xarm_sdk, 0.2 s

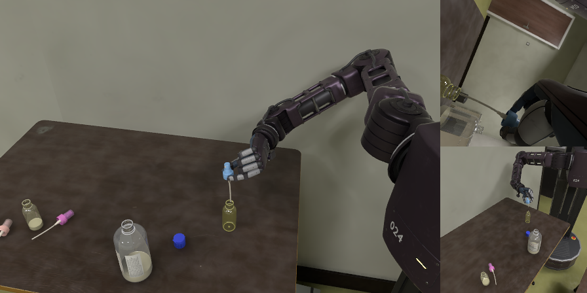R 326 -317 170, 96 13 -25, -8 98 20, 10, tips 12 24 104, 13 55 105, 5 38 53, -9 36 47, -18 35 43. Camera 495 290 731, -19 -77 -61, -97 24 0
arm.set_servo_cartesian([325.9, -317.3, 170.0, 140.5, 71.3, 146.8])
arm.set_gripper_position(102)
arm.move_thumb(12.5, 24.2, 104.2)
arm.move_index(13.2, 55.2, 104.7)
arm.move_middle(5.4, 37.8, 52.8)
arm.move_ring(-8.9, 36.0, 47.3)
arm.move_little(-18.2, 34.6, 42.8)

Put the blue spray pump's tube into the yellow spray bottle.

arm.set_servo_cartesian([325.5, -317.4, 154.5, 140.8, 71.4, 147.0])
arm.set_gripper_position(0)
arm.move_thumb(13.6, 35.1, 101.4)
arm.move_index(13.8, 44.9, 101.9)
arm.move_ring(-9.1, 36.2, 47.2)
arm.move_little(-17.9, 34.7, 42.8)
